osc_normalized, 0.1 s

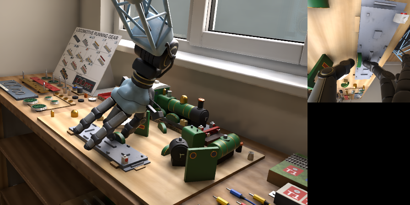R 570 -15 48, -18 34 -92, -96 -27 8, 22, tips 0 -24 176, 30 120 161, 0 21 178, -30 120 161. Camera 260 -745 397, 47 83 -30, 88 -47 7

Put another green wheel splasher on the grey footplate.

[-0.001, 0.004, 0.018, 0.000, 0.000, 0.000, 0.68, 0.000, 0.000, 0.000, 0.000, 0.000, 0.000, 0.000, 0.010, 0.000, 0.000, 0.000, 0.000]
